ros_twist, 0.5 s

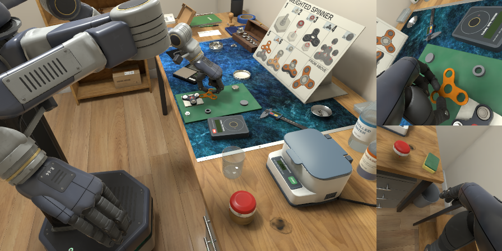R 267 -471 187, 0 0 -100, 94 -34 0, 96, tips 15 -12 123, 21 106 124, 4 106 125, -13 107 122, -28 104 102. L 558 98 39, 0 0 -100, -91 42 0, 5, tips 18 -32 107, 18 -60 108, 7 -45 63, -10 -42 56, -22 -42 51. Base. Camera 429 -732 594, 3 76 -65, 100 -9 -5

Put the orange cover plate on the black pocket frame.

right_twist: {linear: {x: 0.000, y: 0.000, z: 0.000}, angular: {x: 0.00, y: 0.00, z: 0.00}}
right_gripper: {position: 0.096}
right_thumb: {thumb_x: 0.000, thumb_y: 0.000, thumb_z: 0.000}
right_index: {index_x: 0.000, index_y: 0.000, index_z: 0.000}
right_middle: {middle_x: 0.000, middle_y: 0.000, middle_z: 0.000}
right_ring: {ring_x: 0.000, ring_y: 0.000, ring_z: 0.000}
right_little: {little_x: 0.000, little_y: 0.000, little_z: 0.000}
left_twist: {linear: {x: -0.078, y: 0.023, z: 0.004}, angular: {x: 0.01, y: 0.00, z: -0.71}}
left_gripper: {position: 0.000}
left_thumb: {thumb_x: 0.000, thumb_y: 0.000, thumb_z: 0.000}
left_index: {index_x: 0.000, index_y: 0.000, index_z: 0.000}
left_middle: {middle_x: 0.000, middle_y: 0.000, middle_z: 0.000}
left_ring: {ring_x: 0.000, ring_y: 0.000, ring_z: 0.000}
left_little: {little_x: 0.000, little_y: 0.000, little_z: 0.000}
cmd_vel: {linear: {x: 0.000, y: 0.000}, angular: {z: 0.000}}
